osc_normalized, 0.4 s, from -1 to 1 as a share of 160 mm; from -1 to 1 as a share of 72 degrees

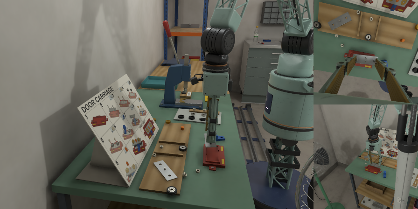R 474 592 898, 0 -1 -100, 6 -100 1, 79. Base. Camera 505 1465 1338, 19 -91 -36, -98 -20 -1

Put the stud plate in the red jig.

[-0.071, 0.105, -0.123, -0.003, -0.002, -0.033, 0.21, 0.000, 0.000, 0.000]
